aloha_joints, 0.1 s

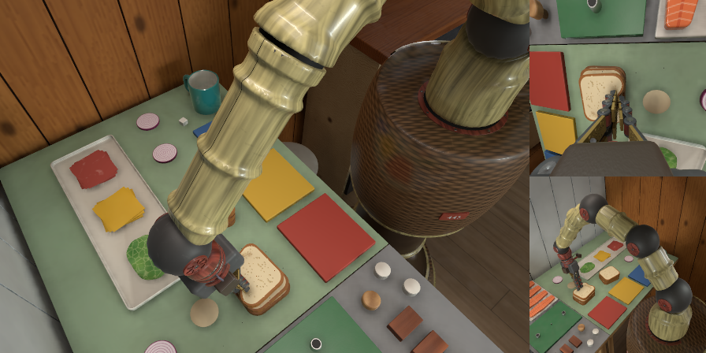R joints 56 40 26 76 -2 52 -95, 349 -490 50, -16 20 -97, 62 -74 -25, 1. Torso joints 291. Base. Camera 616 -441 759, -59 2 -80, 4 100 0
[0.984, 0.697, 0.458, 1.335, -0.029, 0.900, -1.655, 0.01, 0.291, 0.000, 0.000, 0.000]

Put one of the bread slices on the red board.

[0.986, 0.651, 0.461, 1.369, -0.029, 0.907, -1.657, 0.00, 0.291, 0.000, 0.000, 0.000]
